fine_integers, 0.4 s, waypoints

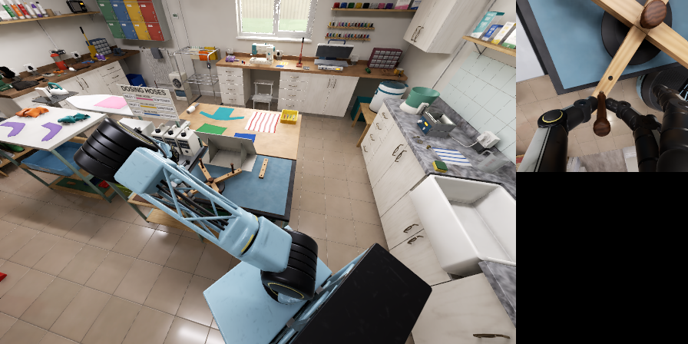R 777 117 125, 1 -3 -100, -92 -38 0, 8, tips 0 -18 175, 30 94 176, 0 14 177, -30 94 176. Base. Camera 3 155 947, 54 -41 -73, -61 -79 0
77705,11696,12544,25955,-17326,349,826,0,-1764,17513,3034,9405,17598,0,1392,17738,-3034,9427,17616,0,0,0

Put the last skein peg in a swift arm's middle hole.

77687,11753,11317,25922,-17347,391,0,0,-801,17151,3034,9413,17591,0,-205,17044,-3034,9495,17576,1,1,0
